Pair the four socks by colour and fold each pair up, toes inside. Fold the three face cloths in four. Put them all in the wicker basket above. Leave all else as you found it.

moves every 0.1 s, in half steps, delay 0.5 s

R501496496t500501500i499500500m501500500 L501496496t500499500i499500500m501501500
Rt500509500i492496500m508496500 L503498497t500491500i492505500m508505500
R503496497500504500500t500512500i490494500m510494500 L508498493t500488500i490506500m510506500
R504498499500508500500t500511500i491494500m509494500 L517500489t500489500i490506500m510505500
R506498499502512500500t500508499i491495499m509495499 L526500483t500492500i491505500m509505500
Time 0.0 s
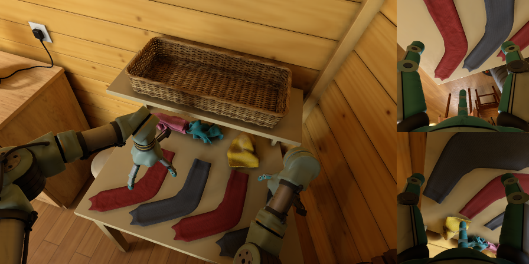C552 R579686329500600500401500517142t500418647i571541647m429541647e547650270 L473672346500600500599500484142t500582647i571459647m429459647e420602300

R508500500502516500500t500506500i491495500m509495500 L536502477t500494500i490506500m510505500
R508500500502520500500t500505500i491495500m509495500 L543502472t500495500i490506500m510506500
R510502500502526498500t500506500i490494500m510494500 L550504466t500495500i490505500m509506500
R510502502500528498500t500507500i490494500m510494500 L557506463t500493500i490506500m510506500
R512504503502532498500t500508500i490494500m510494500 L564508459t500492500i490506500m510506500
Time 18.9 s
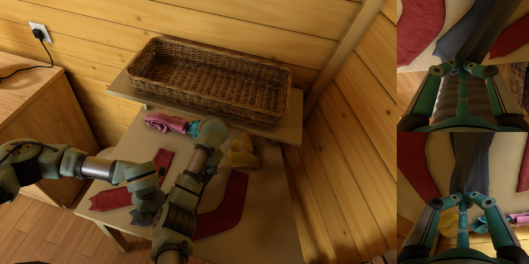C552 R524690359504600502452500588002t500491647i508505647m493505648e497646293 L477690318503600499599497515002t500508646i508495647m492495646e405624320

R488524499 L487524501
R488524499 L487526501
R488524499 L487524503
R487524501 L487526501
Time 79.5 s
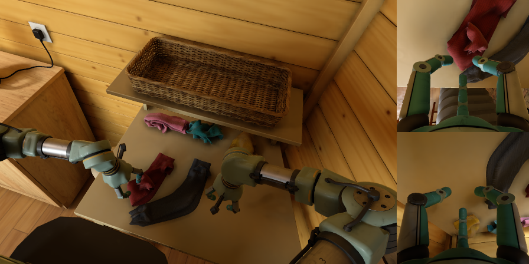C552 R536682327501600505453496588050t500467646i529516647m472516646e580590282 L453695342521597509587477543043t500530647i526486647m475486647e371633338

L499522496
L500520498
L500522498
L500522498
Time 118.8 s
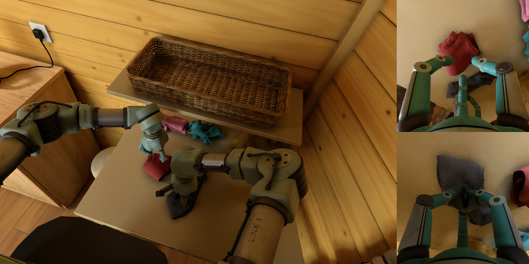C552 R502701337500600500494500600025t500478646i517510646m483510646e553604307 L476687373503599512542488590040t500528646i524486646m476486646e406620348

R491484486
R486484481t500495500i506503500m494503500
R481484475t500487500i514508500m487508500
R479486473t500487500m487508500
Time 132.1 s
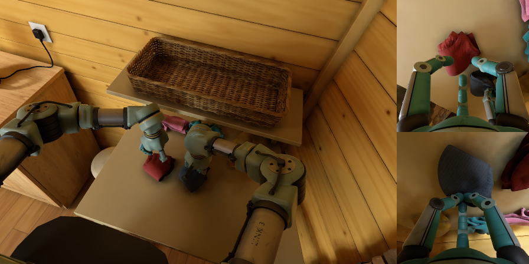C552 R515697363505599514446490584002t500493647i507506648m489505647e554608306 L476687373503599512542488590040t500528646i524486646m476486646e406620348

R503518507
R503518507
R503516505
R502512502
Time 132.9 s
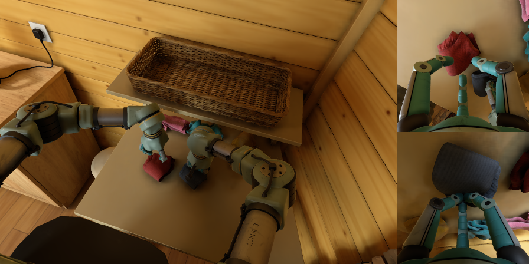C552 R517704367504599515445490583002t500493647i507506648m489505647e551614307 L476687373503599512542488590040t500528646i524486646m476486646e406620348

hold
Rt500518489 Lt500503500i502498500m497499500
Rt500512492i483488487m518490488 Lt500512500i510494500m490494500
Rt500496497i500498495m503499495 Lt500520500i517490500m483490500
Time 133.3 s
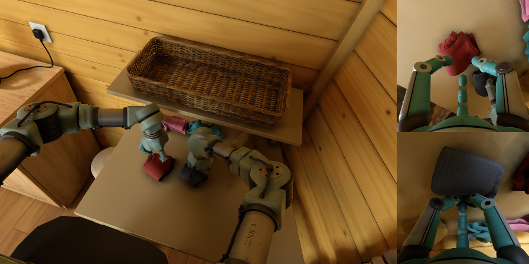C552 R518706368504599515445490583002t500493647i507506648m489505647e550616307 L476687373503599512542488590040t500528646i524486646m476486646e406620348

Rt500482499i515507499m489507499 Lt500524500i522488500m479488500
Rt500480500i518509500m486509500 Lt500526500i523487500m477487500
Rt500481501i519511501m485510501 Lt500523500i524487500m476486500
Rt500487501i514508501m493505501 Lt500520500i521488500m479488500
Rt500495500i510506500m498501500 Lt500513500
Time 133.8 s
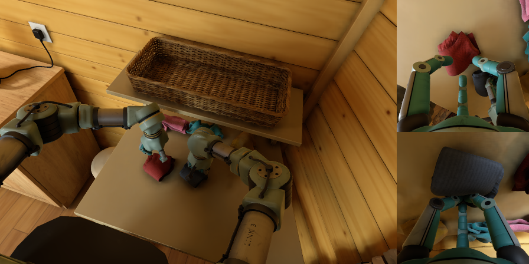C552 R517706368504599515445490583003t500492647i507506648m489505647e550616307 L476687373503599512542488590048t500532647i527484646m472484646e406620348

Rt500503499i498499499m504498499 Lt500510499
Rt500515496i482490494m516491494
Rt500526490i467481484m529483484 Lt500501500
Rt500529485i464479476m533481476
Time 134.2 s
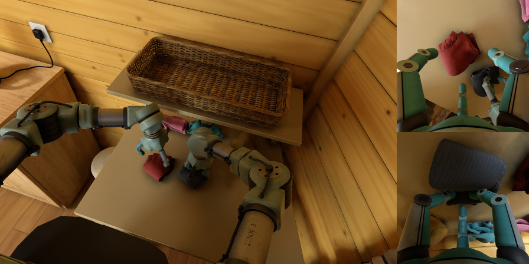C552 R517706368504599515445490583036t500473646i522512646m478513646e550616307 L476687373503599512542488590110t500563647i554469647m446469647e406620348

Rt500518491i478487486m520488486
Rt500508498i487494495m512495495
Rt500502501i494498499m505499499
Rt500499502i498501502m501501502
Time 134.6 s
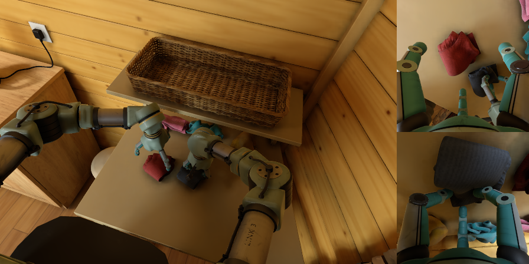C552 R517706368504599515445490583035t500473645i523513645m480512645e550616307 L476687373503599512542488590141t500579646i568461647m432461647e406620348

Rt500501502i498501502m501502502
Rt500500502i499501502m500502503
Ri500500501
Rt500500501i500500502m500501502
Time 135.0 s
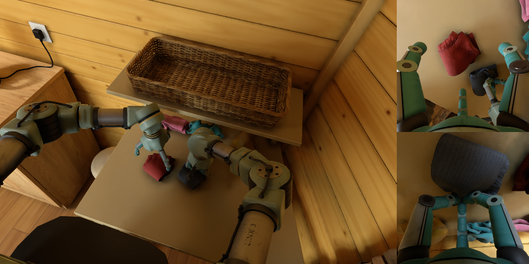C552 R517706368504599515445490583003t500488641i509503640m492502639e550616307 L476687373503599512542488590140t500578647i568461647m432461647e406620348

Rt500499501i501501502m499501502
Ri501501501m498501501
Rm499501501
R500494498
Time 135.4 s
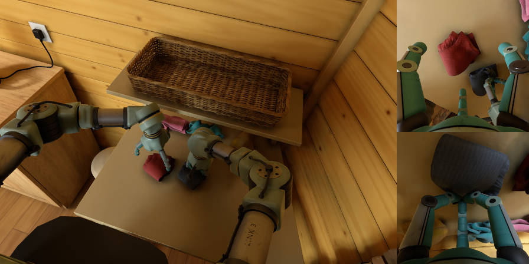C552 R517706368504599515445490583006t500487644i509505643m491504643e550616307 L476687373503599512542488590140t500578647i568461647m432461647e406620348

R498492498i501500501
R499484496
R499480496
R499472496
R499468494m499500500
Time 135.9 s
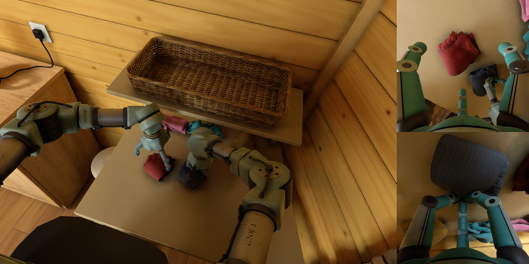C552 R517706368504599515445490583009t500486646i510506645m489506646e550616307 L476687373503599512542488590140t500578647i568461647m432461647e406620348

R497464493
R497462493t500494501i507504501m493504501
R497462493t500486501i513508501m487508501
R497462493i512507500
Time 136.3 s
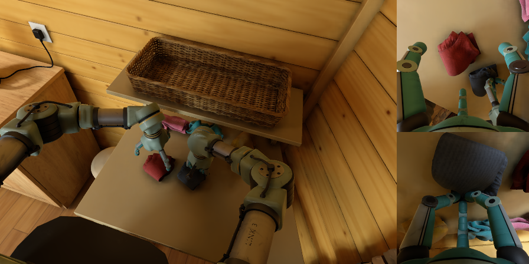C552 R517704368504599515445490583010t500486646i511506646m489506646e551615307 L476687373503599512542488590140t500578647i568461647m432461647e406620348

R498464491
R498466491
R499470487
R499470485
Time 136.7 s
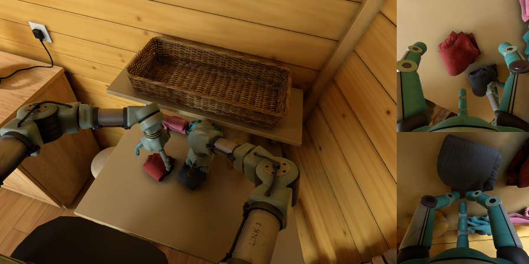C552 R517699367504599515445489583018t500482646i514508647m486508647e553611306 L476687373503599512542488590140t500578647i568461647m432461647e406620348

R500472480
R501474476
R502476474
R502478474
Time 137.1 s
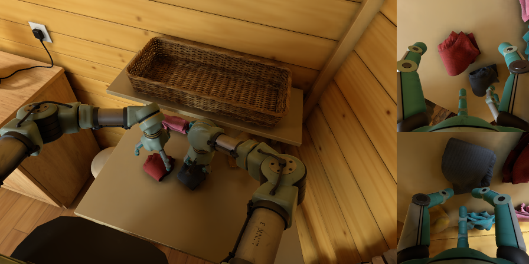C552 R517693366504599515445489583039t500472647i524514646m476514647e554607306 L476687373503599512542488590140t500578647i568461647m432461647e406620348

R501482476
R502484482
R501490488
hold
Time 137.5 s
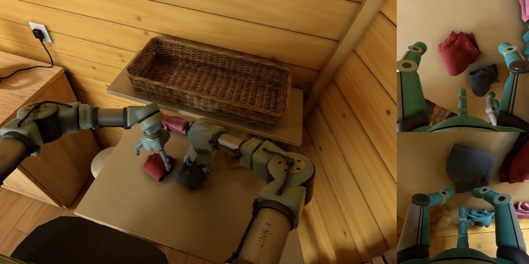C552 R517689364504599515445489583040t500472647i524514646m476514647e557604305 L476687373503599512542488590140t500578647i568461647m432461647e406620348

hold
hold
hold
hold
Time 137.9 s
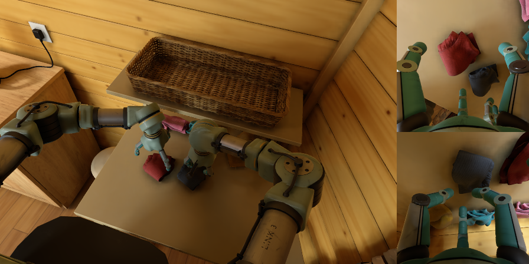C552 R518687360504599516445489583040t500472647i524514646m476514647e559601303 L476687373503599512542488590140t500578647i568461647m432461647e406620348

R498496498
L500496498
R497496497
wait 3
L499500496498500500500t500503500i502499500m498499500
L499504496t500504500i503498500m497498500
L499512494496500501500
L501518494494500501500
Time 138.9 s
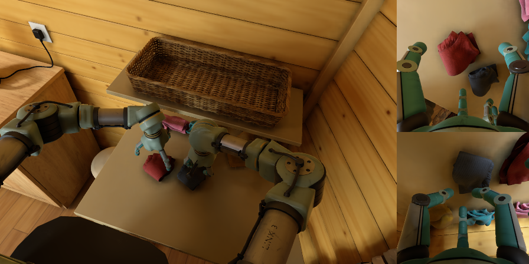C552 R517686360504599515445490583040t500472647i524514646m476514647e560601303 L476687373503599512542488590140t500578647i568461647m432461647e406620348

L501526494491500502500
L501530494491500502500
L499532494491500504500
L499534494491500502500
L499532494493500503500
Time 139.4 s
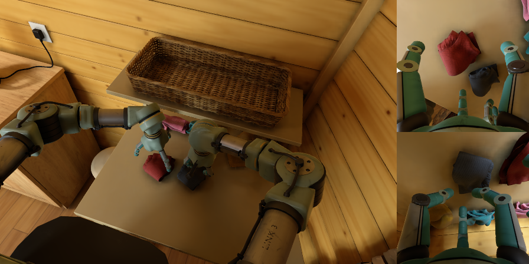C552 R517686360504599515445490583040t500472647i524514646m476514647e560601303 L476688373503599511542489590142t500582647i571459647m429459646e406621348

L501530494496500501500
L501528496
L499528496
L499528496
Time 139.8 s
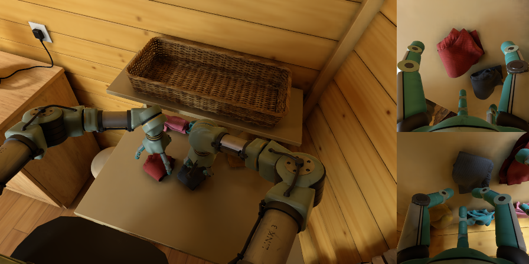C552 R517686360504599515445490583040t500472647i524514646m476514647e560601303 L476693372502600506542494591142t500582647i571459647m429459647e409623347

L499530496500500500500
L498530498
L498530498
L498528498
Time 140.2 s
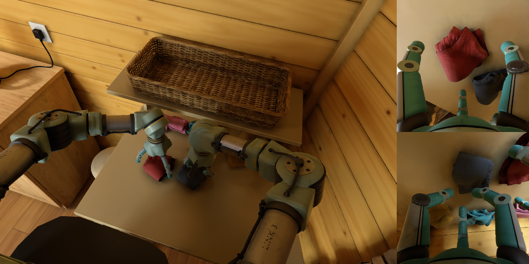C552 R517686360504599515445490583040t500472647i524514646m476514647e560601303 L476698371501600502542498591142t500582647i571459647m429459647e411626346

L500526498
L498522498
L498518498
L498512498
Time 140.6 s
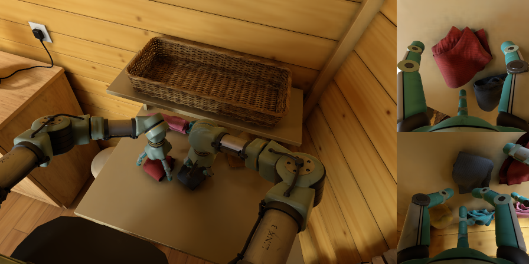C552 R517686360504599515445490583040t500472647i524514646m476514647e560601303 L477704371500600502542498591142t500582647i571459647m429459647e412629345

L498508498
L498504498
hold
hold
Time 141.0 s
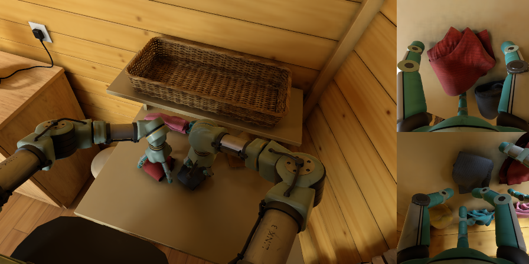C552 R517686360504599515445490583040t500472647i524514646m476514647e560601303 L477709371500600502542498591142t500582647i571459647m429459647e413632343

hold
Rt500496500i504502500m497502499 Lt500496500i496502500m504502500
Rt500488500i511506500m489506499 Lt500488500i489506500m510506500
Rt500480500i517510500m483510500 Lt500489500m510506500
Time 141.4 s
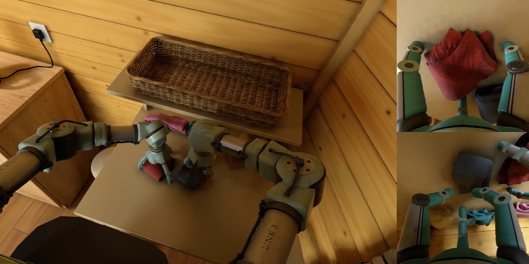C552 R517686360504599515445490583040t500472647i524514646m476514647e560601303 L476711371500600502542498591142t500582647i571459647m429459647e414633343

Rt500476500i522513500m478513500 Lt500491499i491505499m509506499
Rt500474500i523514500m476513500 Lt500494500i491505500m510506500
Rt500474500i524514500m476514500 Lt500495500i491505500m510506500
Rt500481500i520512500m480512500 Lt500494500i490506500m511506500
Rt500487499m488507499 Lt500493500i491506500m511506500
